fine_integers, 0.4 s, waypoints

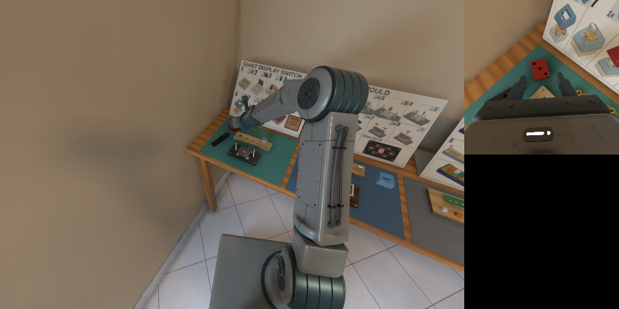R 693 217 69, 63 34 -70, 46 -89 -1, 62. Base. Camera 1 159 635, 64 8 -76, 13 -99 0
69344,21658,6874,-26531,-6401,-11127,6206,0,0,0

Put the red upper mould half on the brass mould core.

72552,23185,4907,-25019,-8626,-10843,6206,-12,0,-1
